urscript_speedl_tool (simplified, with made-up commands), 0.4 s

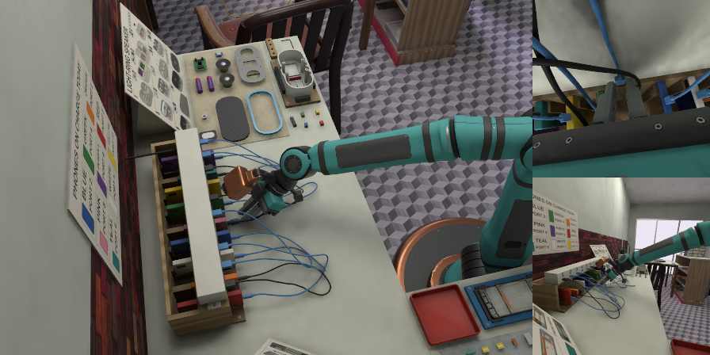R -88 1087 671, -67 70 -25, 35 0 -94, 15. Camera 1964, -2 81 59, 100 3 0

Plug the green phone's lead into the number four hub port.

speedl(in_tool([0.004, -0.002, 0.016, 0.02, -0.01, 0.01]), a=5)
rq_move(220)
